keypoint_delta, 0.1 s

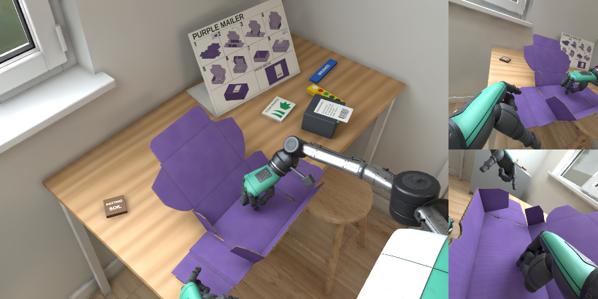R 91 1000 707, -10 99 -11, -91 -13 -39, 0, tips 21 44 80, 19 39 121, 6 44 75, -10 40 66, -22 39 59. L -17 944 448, 51 62 60, 76 1 -65, 72, tips 15 12 123, 15 -106 124, 7 -44 75, -10 -40 66, -21 -39 60. Base. Camera 1014, 0 73 68, 100 0 0

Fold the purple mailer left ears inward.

R504511501502501501502501501t500500500i501495497m500500500r500500500l500500500 L500501502504500496497500502t500500500i500500500m500500500r500500500l500500500 B500500500
